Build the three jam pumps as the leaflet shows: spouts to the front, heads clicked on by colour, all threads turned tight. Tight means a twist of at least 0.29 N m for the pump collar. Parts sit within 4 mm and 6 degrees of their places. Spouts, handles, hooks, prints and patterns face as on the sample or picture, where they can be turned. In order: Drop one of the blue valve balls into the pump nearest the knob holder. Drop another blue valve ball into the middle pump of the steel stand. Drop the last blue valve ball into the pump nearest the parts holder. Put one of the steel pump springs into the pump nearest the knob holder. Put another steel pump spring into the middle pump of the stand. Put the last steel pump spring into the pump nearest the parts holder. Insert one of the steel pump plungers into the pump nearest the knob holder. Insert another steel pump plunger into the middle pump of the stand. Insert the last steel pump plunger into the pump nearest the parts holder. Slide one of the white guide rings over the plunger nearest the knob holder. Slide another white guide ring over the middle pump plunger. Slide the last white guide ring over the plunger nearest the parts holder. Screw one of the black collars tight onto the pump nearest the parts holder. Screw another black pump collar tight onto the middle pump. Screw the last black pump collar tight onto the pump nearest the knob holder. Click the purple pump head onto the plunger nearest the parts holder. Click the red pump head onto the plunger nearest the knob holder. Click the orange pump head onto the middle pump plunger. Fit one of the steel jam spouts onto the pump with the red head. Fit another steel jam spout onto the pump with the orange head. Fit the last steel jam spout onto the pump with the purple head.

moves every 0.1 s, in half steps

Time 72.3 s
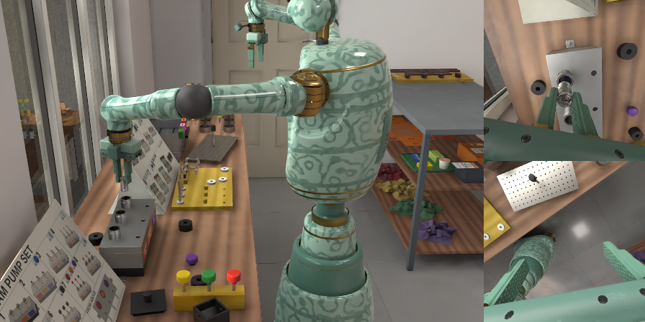C522 R514615794500600500533500595110e584577797 L413665613500600499594499467021e470592574

hold
hold
L502498501
hold
L502498501
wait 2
L500512500
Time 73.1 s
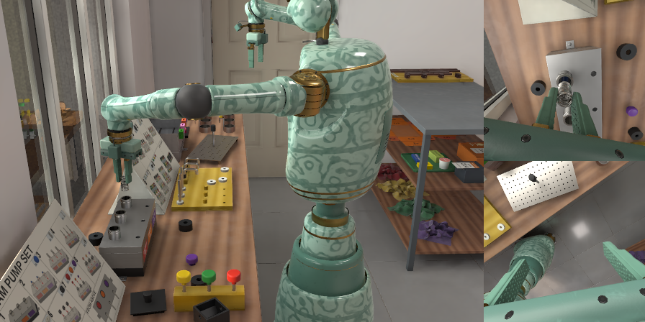C522 R514615794500600500533500595110e584577797 L413665614500600499594499467021e470592574

L501524498
L501528498
L501526498
L500526500
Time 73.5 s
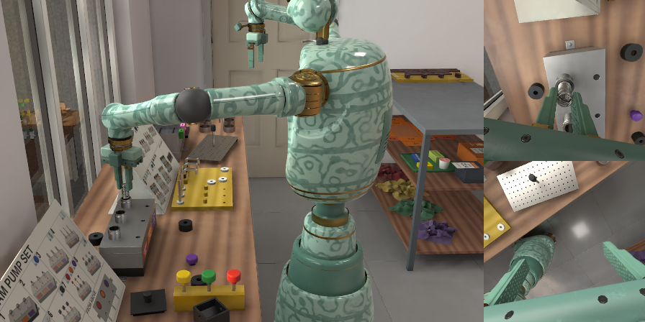C522 R514615794500600500533500595110e584577797 L413672613501600499594499467021e470595575

L500528500
L500528500
L501526498
L503516500
